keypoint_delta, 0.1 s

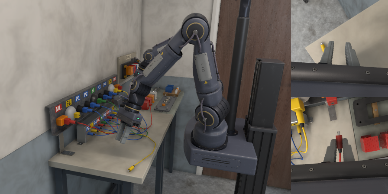R -55 385 1570, -38 91 15, 37 0 93, 13. L -86 448 920, -32 91 -26, -62 0 79, 24. Base. Camera 571, 1 28 96, 100 -3 0

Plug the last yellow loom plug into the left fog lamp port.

R472511515503500502490500480 L516523499507501484518501494 B500500500
